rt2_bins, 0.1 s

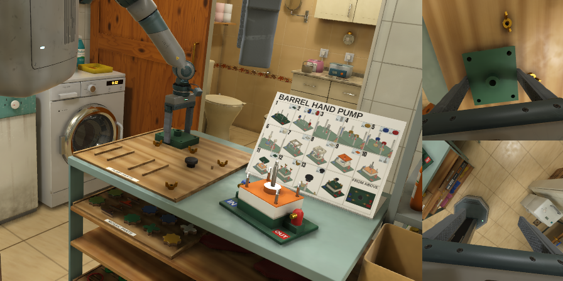R 435 -288 497, 0 0 -100, 0 -100 0, 128. L 267 781 30, 0 0 -100, -53 -85 0, 110. Camera 411 -687 530, -1 95 -32, 99 5 11

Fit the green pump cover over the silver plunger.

0 128 128 128 128 128 128 0 129 128 131 128 128 128 52
